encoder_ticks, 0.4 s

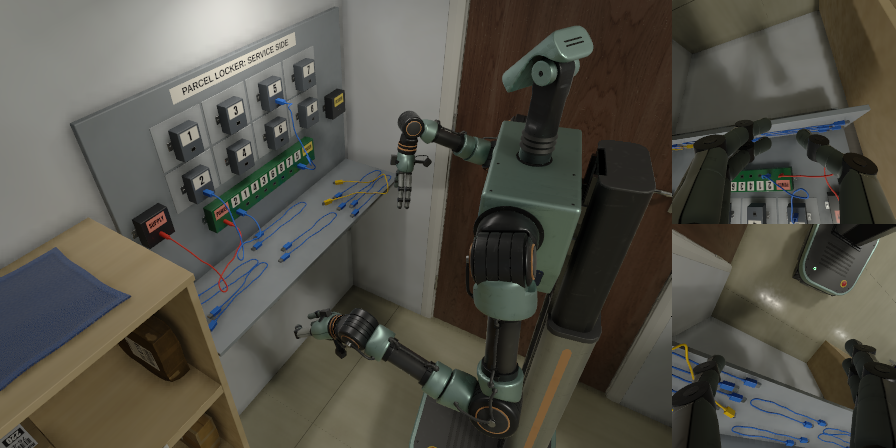R joints 8 48 121 64 -109 -85, 414 -333 950, 6 17 -98, -41 90 13, 126, tips 0 -75 145, 12 74 147, -12 74 147. L joints -14 16 122 30 -54 -117, 507 212 877, 74 -31 -59, 47 87 14, 26, tips 0 22 145, 12 -22 147, -12 -21 146. Torso joints 710. Base. Camera 87 908 1849, 32 -71 -62, -93 -38 -5
2136,2597,3429,2778,803,1081,126,0,-75,145,12,74,147,-12,74,147,1885,2226,3437,2389,1428,722,26,0,22,145,12,-22,147,-12,-21,146,710,0,0,2048

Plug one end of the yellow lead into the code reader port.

2146,2579,3422,2763,786,1074,126,0,-75,146,12,74,146,-12,74,147,1892,2227,3428,2393,1429,720,26,0,22,145,12,-22,146,-12,-21,146,710,38,13,2048
